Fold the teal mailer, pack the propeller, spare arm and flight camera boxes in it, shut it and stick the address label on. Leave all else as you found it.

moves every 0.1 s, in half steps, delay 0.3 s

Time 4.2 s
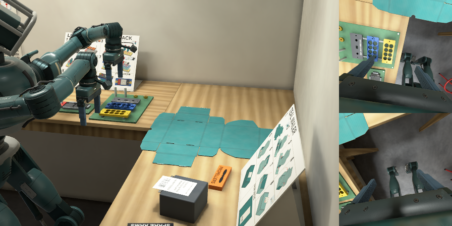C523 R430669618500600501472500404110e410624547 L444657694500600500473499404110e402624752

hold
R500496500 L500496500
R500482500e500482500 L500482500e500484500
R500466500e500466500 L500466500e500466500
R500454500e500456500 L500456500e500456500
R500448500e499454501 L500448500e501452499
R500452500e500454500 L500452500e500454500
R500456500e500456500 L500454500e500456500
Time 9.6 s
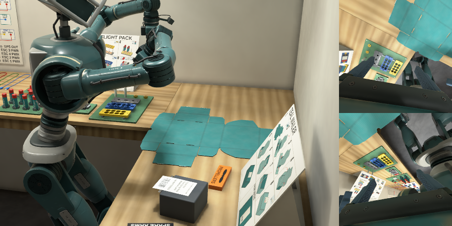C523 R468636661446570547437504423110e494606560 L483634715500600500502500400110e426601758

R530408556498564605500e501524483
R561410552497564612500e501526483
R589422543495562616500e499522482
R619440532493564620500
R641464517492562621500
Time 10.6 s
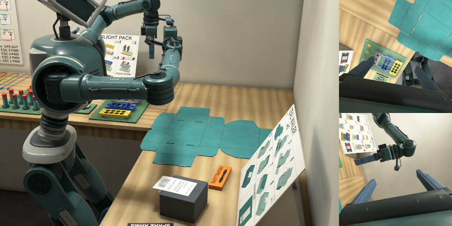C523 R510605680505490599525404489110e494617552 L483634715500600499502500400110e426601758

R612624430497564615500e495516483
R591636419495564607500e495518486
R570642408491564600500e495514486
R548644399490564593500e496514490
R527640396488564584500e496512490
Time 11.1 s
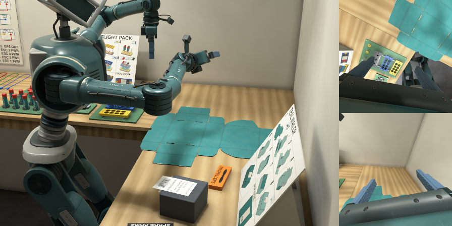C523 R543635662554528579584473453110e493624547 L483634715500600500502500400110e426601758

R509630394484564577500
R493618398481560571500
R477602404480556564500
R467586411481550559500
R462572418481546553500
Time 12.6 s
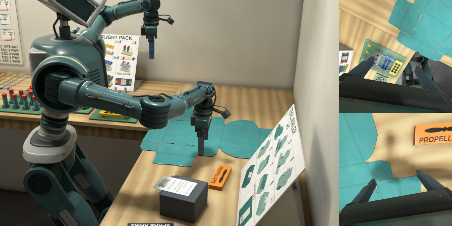C523 R532693606500600500478500402110e491631544 L483634715500600500502500400110e426601758

hold
L501502499
L512514492500502500500
L525530480500504500500e524494494
L541548468500506500500e543494491
L554564458500508500500e556486484
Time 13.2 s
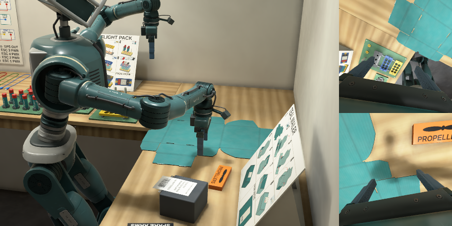C523 R532693606500600500478500402110e491631543 L484635714500600499501499400110e426600757

L559570454500510500500e565486479
L560570450499510499500e571490473
L562570452499510499500
L562572452499510499500
L562572452500508497500
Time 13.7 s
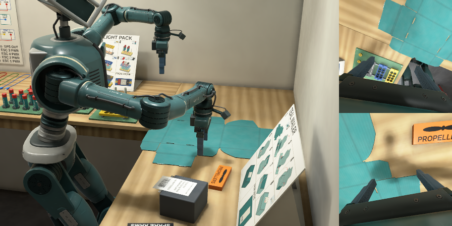C523 R532693606500600500478500402110e491631543 L498651703499600500494500400110e442597753

L562572452500508497500
L560570453500510500500e573506449
L562570452500510500500e573512444
L562570452500510497500e570520441
L559570454500508497500
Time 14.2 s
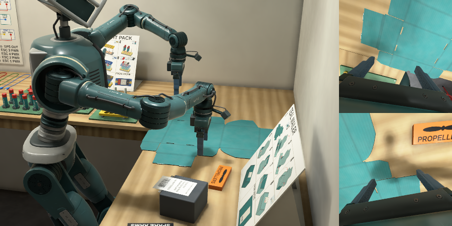C523 R532693606500600500478500402110e491631543 L515671691499600500486500401110e463597741

L550558462499506499500
L538540473499506499500
L520520487
L507506496
hold
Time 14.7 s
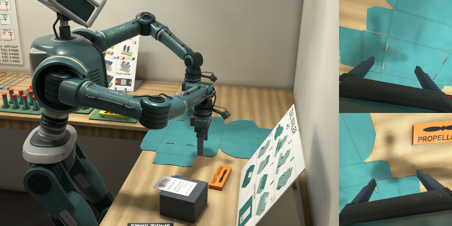C523 R532693606500600500478500402110e491631543 L529687680499600500479500402110e478604727

hold
R500502500500500500493 L500518500
R500506500500500500479 L501540499
R500508500 L503558500
R500510500500500500480 L503564500e512530489
R500512500 L500556500e512522486
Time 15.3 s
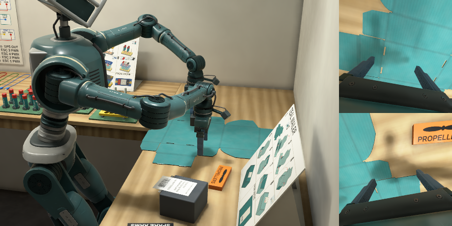C523 R532694606500600500478500402100e491632543 L530691679500600500478500402110e480607726

R500512500500500500481 L500538500e507514490
R499510499 L500524500e503516497
R500512500500500500481 L499526501e501522501
R501514501 Le501520501
R501514501500498503482
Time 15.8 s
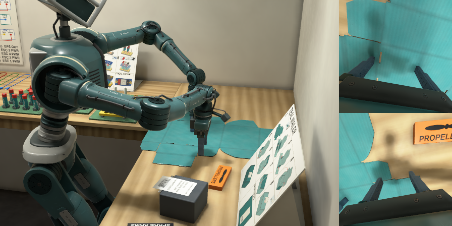C523 R532696606501600500478500402062e490633544 L530702679501600500479500402110e482612723

R503514500
R504512502500500500481
R503512500
R503512500500500500483
R503512500
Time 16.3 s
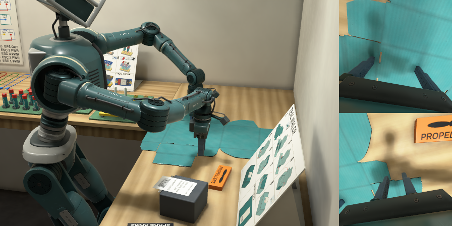C523 R531699606500600500479500402030e490635544 L530702679501600500479500402110e482613724

R501516501500500500489
R501520501
R503524503
R504522502
R504518502
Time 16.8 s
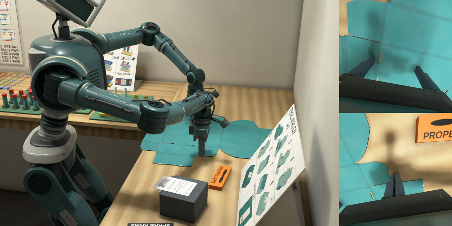C523 R531703606500600500479500402000e490637544 L530702679501600500479500402110e482613724

hold
hold
R505516506 L499528499
R507514510
R508512517 L499530496
